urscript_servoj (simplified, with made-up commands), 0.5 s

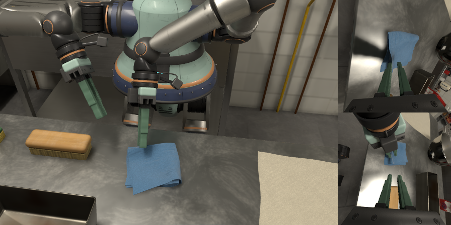R joints 105 55 -84 125 -89 64 -23, 430 -93 110, 42 47 -78, 88 0 48, 15. L joints 131 7 -120 114 -97 63 -139, 448 12 42, 59 3 -81, 74 39 55, 15. Torso joints 239. Camera 986 155 608, -76 -11 -65, -14 99 0
right: servoj([1.8244, 0.9551, -1.4667, 2.1806, -1.5561, 1.1166, -0.3986])
right: rq_move(206)
left: servoj([2.2873, 0.1185, -2.0866, 1.9872, -1.6952, 1.0989, -2.4343])
left: rq_move(209)
set_torso([0.239])

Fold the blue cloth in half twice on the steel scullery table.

right: servoj([1.8240, 0.9539, -1.4671, 2.1791, -1.5564, 1.1167, -0.3989])
left: servoj([2.3185, 0.1906, -2.0071, 1.9532, -1.4663, 1.1860, -2.4747])
